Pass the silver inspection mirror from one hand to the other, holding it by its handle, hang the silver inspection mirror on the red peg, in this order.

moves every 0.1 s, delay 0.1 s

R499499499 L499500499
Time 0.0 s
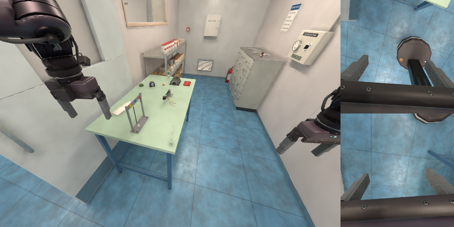C539 R613588305500600500400500506110e612502230 L435559320500600500600500494110e404492250

B501498501
B505494504
L500499499 B510489508
B515483512
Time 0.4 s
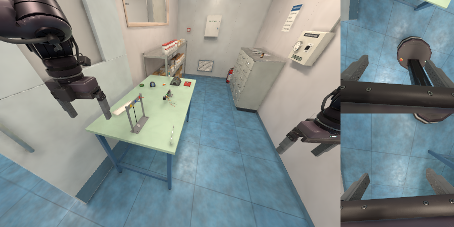C539 R613588305500600500400500507110e612502230 L435559320500600500600500493110e404492251

B520477516
B525471520
B530467523
B534463526
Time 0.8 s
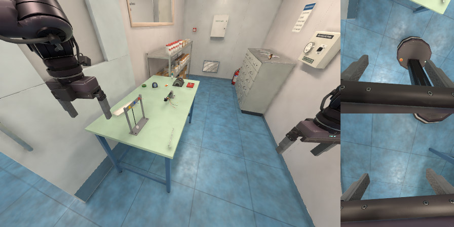C539 R613588305500600500400500507110e611502228 L435559321500600500600500493110e403492251

B537459528
R500500499 B539456531
B542453533
B545451535
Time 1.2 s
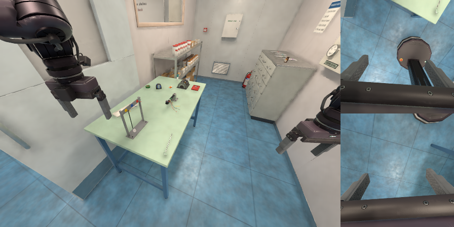C539 R613588305500600500400500507110e612502231 L435559321500600500600500493110e405492251

B546449536
B547448537
B548447537
B548448537
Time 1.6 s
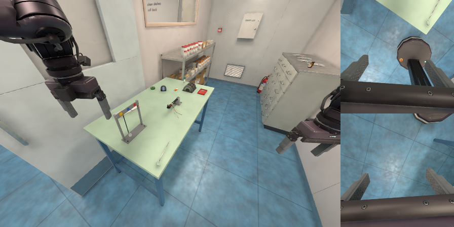C539 R613588305500600500400500506110e609502226 L435559320500600500600500494110e401492250

B546449536
B545450535
B543452534
B541455532
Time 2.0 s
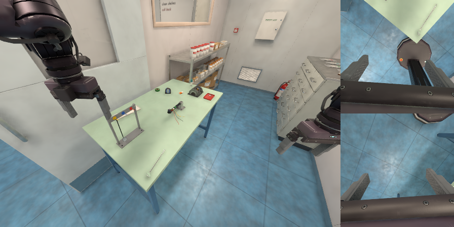C539 R613588305500600500400500506110e609502226 L435559320500600500600500494110e401492250

B538458529
B535461527
B531466524
B526471521
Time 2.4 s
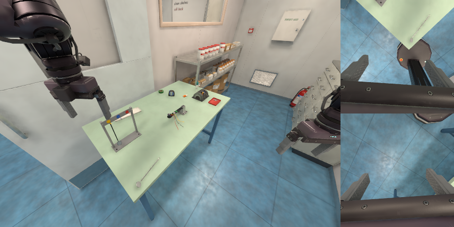C539 R613588304500600500400500506110e610502227 L434559320500600500600500494110e402492249

B521475517
B517480514
B512486510
B507492506
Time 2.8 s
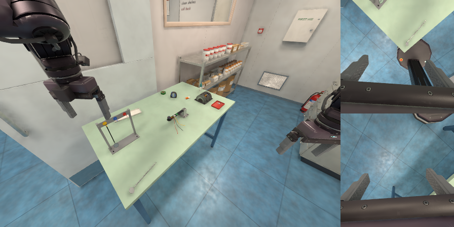C539 R612588304500600500400500506110e611502228 L434559320500600500600500494110e402492249

hold
hold
hold
hold
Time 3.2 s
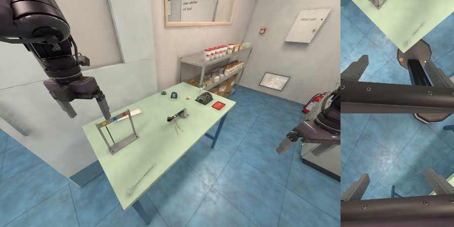C539 R613588304500600500400500506110e612502229 L435559320500600500600500494110e404492250

L501500500
hold
hold
hold
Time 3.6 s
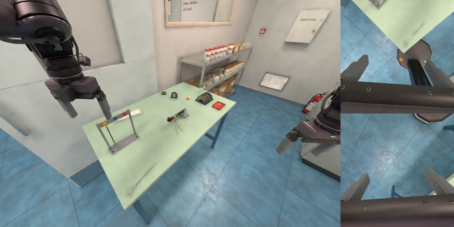C539 R613588305500600500400500506110e612502230 L435559320500600500600500494110e404492250

hold
R499500498 L499500498
R499504499e500505503 L499505499e502505503
R499511499e499511503 L499512499e502512503
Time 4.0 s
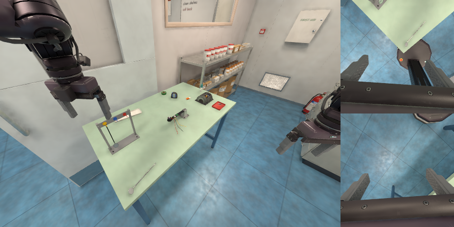C539 R613588305500600500400500506110e612502230 L435559320500600500600500494110e404492250

R500518499e499518503 L500518499e502518502
R500523499e501522503 L500523499e500521502
R499525499e502523503 L499526499e498523503
R499522499e501521503 L499523499e499521503
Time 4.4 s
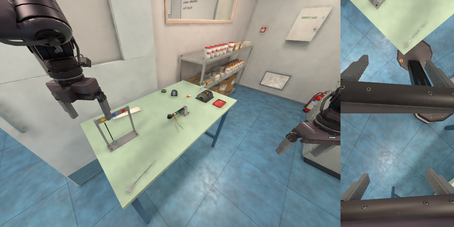C539 R613589305500600500400500507110e613501230 L435561320500600500600500494110e404491251

R499519499e500519503 L499519498e501520502
R500518499e499519502 L499518498e502519502
R500518498e499520502 L499519499e502520502
R499519498e499520502 L500520499e502520502
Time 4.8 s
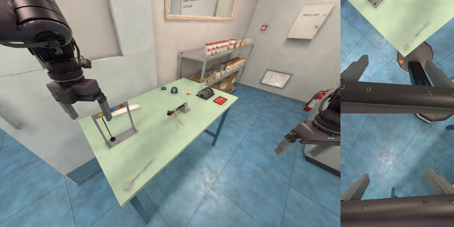C539 R613590305500600500400500506110e613502230 L435561320500600500600500493110e403492251

R499520499e499520503 L500520499e502520502
R499520499e499520503 L499520499e502520502
R500519499e500520502 L499519499e501520502
R500516499e499519502 L499516499e502519502
